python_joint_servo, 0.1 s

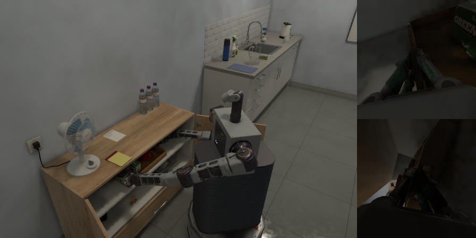R joints -15 24 33 81 117 -59 -9, 509 -550 606, 90 43 -10, -7 -8 -99, 13. L joints 67 -7 -108 31 -15 3 104, 784 -181 589, 62 -63 -47, -71 -71 1, 11. Torso joints 151. Camera 596 1274 1940, -15 -85 -51, -99 17 0
right.servo_j([-0.265, 0.419, 0.577, 1.417, 2.041, -1.036, -0.152])
right.gripper.move(0.013)
left.servo_j([1.171, -0.127, -1.888, 0.549, -0.263, 0.049, 1.824])
left.gripper.move(0.011)
torso.move(0.151)

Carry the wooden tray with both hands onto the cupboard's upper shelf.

right.servo_j([-0.268, 0.419, 0.577, 1.423, 2.034, -1.029, -0.156])
right.gripper.move(0.000)
left.servo_j([1.174, -0.123, -1.897, 0.558, -0.263, 0.044, 1.825])
left.gripper.move(0.000)
